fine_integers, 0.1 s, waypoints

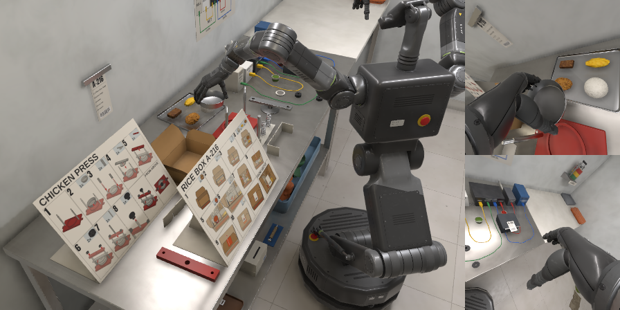R 436 -2 392, 0 0 -100, 100 0 0, 96, tips 15 -12 123, 21 106 124, 4 106 125, -13 107 122, -28 104 102. L 278 652 141, 0 0 -100, -1 -100 0, 96, tips 15 13 122, 21 -110 122, 4 -106 125, -12 -102 122, -28 -100 104. Base. Camera -1136 805 1031, 75 -13 -64, -17 -99 0
43599,-209,39163,-22201,-22217,58,9600,1494,-1201,12307,2112,10563,12425,395,10632,12533,-1255,10667,12163,-2815,10435,10224,27763,65159,14137,-31399,169,9,9600,1469,1274,12246,2105,-10998,12249,423,-10592,12548,-1196,-10169,12212,-2760,-10031,10448,0,0,0

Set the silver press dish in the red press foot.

43627,-263,39155,-22203,-22212,26,9600,1492,-1200,12307,2112,10562,12425,393,10631,12533,-1256,10666,12164,-2816,10434,10224,26761,61933,12872,-31368,1342,62,9009,1371,-353,12553,2093,-9526,12666,398,-9950,12619,-1145,-9968,12258,-2777,-10179,10413,-19,-41,6
